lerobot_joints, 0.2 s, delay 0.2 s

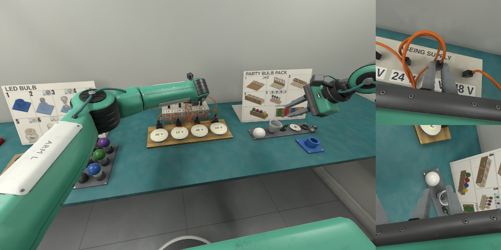R joints 88 95 -71 119 -82 71 -61, 494 -471 226, 50 23 -83, 87 -13 48, 28. L joints 93 -7 -101 59 -125 69 -100, 786 -133 115, 69 4 -72, 6 -100 -1, 11. Torso joints 543. Base. Camera 137 -16 539, 73 -11 -68, -15 -99 0
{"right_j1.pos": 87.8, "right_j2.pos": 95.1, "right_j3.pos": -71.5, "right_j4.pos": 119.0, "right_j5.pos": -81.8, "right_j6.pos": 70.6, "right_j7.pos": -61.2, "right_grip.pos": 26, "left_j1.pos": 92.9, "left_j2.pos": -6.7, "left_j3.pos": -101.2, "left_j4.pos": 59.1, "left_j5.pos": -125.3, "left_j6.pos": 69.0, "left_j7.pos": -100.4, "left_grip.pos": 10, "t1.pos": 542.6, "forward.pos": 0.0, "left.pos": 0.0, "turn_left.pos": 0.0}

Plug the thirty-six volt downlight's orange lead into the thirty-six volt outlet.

{"right_j1.pos": 87.8, "right_j2.pos": 95.1, "right_j3.pos": -71.5, "right_j4.pos": 119.0, "right_j5.pos": -81.8, "right_j6.pos": 70.6, "right_j7.pos": -61.3, "right_grip.pos": 26, "left_j1.pos": 91.2, "left_j2.pos": -7.1, "left_j3.pos": -102.4, "left_j4.pos": 58.3, "left_j5.pos": -126.6, "left_j6.pos": 67.6, "left_j7.pos": -99.3, "left_grip.pos": 0, "t1.pos": 542.6, "forward.pos": 0.0, "left.pos": 0.0, "turn_left.pos": 0.0}
